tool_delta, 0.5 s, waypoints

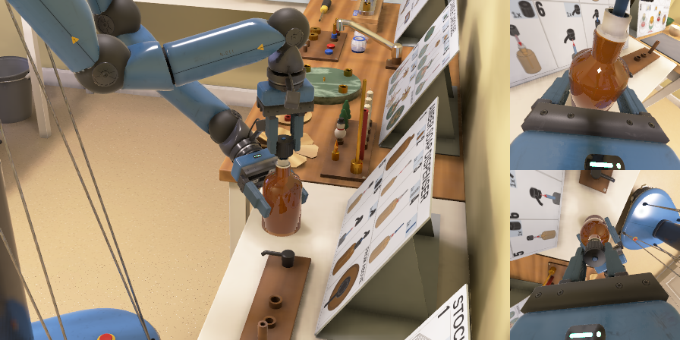R 62 641 1188, 0 100 0, -96 0 -27, 36. L 66 769 1185, 53 34 -78, -83 0 -56, 80. Base. Camera 831, 1 51 86, 100 -1 0

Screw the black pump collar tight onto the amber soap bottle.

R499499529500500500494 L500500500500500500490 B500500500
